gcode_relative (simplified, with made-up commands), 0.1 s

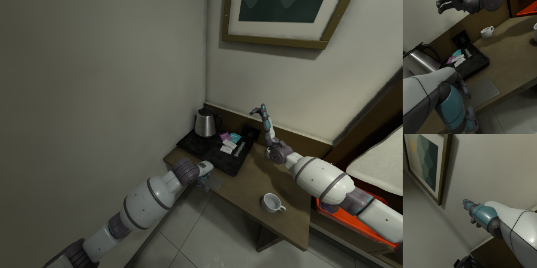R 815 -233 1037, 45 89 11, 80 -45 39, 0, tips 83 118 99, 33 100 130, 7 105 137. L 571 -5 791, 2 -1 -100, -86 51 -2, 20, tips 24 -30 133, 25 -87 135, 9 -54 93. Base. Head 2 42. Camera 190 2 1470, 74 3 -67, 4 -100 0

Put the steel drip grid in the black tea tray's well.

T1 G91 G1 X-10.6 Y-6.1 Z5.9 A-5.4 B0.2 C-1.6 S0.0
T2 G91 G1 X0.0 Y0.0 Z0.0 A0.0 B0.0 C0.0 S19.6
